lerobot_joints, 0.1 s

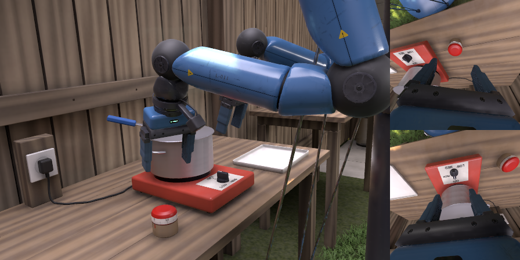R joints -50 -23 133 -17 -100 54, 285 -71 220, 32 -5 -94, 16 99 0, 66. L joints 1 -26 131 11 -90 -34, 326 179 196, 25 -18 -95, 57 82 0, 83. Torso joints 800. Base. Camera -75 762 423, 48 -85 -23, -88 -48 -6
{"right_j1.pos": -49.9, "right_j2.pos": -22.7, "right_j3.pos": 133.0, "right_j4.pos": -16.7, "right_j5.pos": -99.9, "right_j6.pos": 54.5, "right_grip.pos": 70, "left_j1.pos": 1.0, "left_j2.pos": -26.3, "left_j3.pos": 131.2, "left_j4.pos": 10.6, "left_j5.pos": -90.1, "left_j6.pos": -34.4, "left_grip.pos": 88, "t1.pos": 800.0, "forward.pos": 0.0, "left.pos": 0.0, "turn_left.pos": 0.0}

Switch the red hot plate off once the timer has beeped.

{"right_j1.pos": -50.1, "right_j2.pos": -22.3, "right_j3.pos": 134.1, "right_j4.pos": -16.9, "right_j5.pos": -101.5, "right_j6.pos": 54.3, "right_grip.pos": 70, "left_j1.pos": 1.0, "left_j2.pos": -26.2, "left_j3.pos": 131.2, "left_j4.pos": 10.6, "left_j5.pos": -90.2, "left_j6.pos": -34.4, "left_grip.pos": 88, "t1.pos": 800.0, "forward.pos": 0.0, "left.pos": 0.1, "turn_left.pos": 0.0}
